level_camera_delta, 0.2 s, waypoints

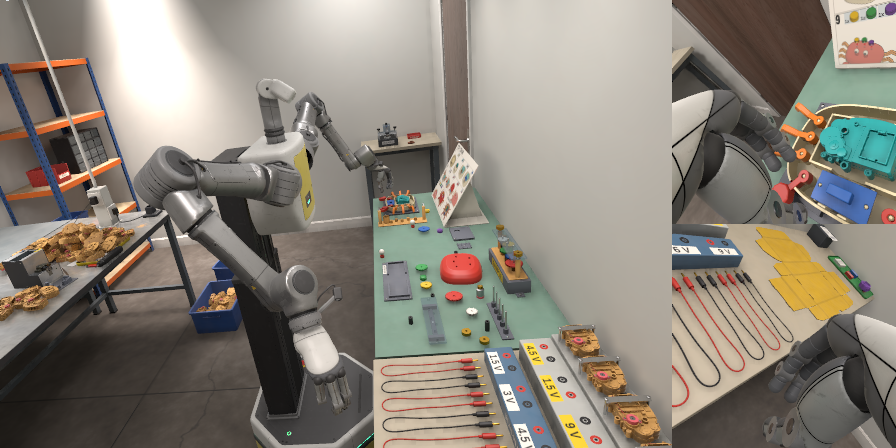R -94 637 647, 0 100 0, 36 0 -93, 22, tips 15 31 134, 26 70 136, 7 70 135, -11 43 71. L 151 704 2074, 1 100 -1, -65 0 -76, 40, tips 14 -23 134, 26 -79 136, 6 -79 135, -11 -44 71. Base. Camera 807, -6 38 92, 99 15 0

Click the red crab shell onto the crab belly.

R500500500500500500501t500500500i500500500r500501499 L517498432500511500500t500500500i500499500m500500500r500500500 B500500500
